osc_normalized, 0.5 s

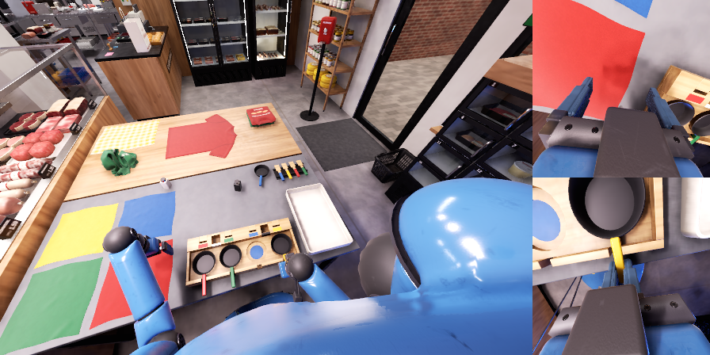R 238 -177 33, 22 -3 -98, -14 -99 0, 13. L 453 297 87, 9 0 -100, 0 -100 0, 94. Base. Camera 102 -28 820, 60 -23 -77, -36 -93 0

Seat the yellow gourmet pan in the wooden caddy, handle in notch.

[0.003, 0.001, -0.006, 0.005, 0.009, 0.000, 0.23, 0.000, 0.000, 0.000, 0.000, 0.000, 0.000, -1.00, 0.000, 0.000, 0.000]
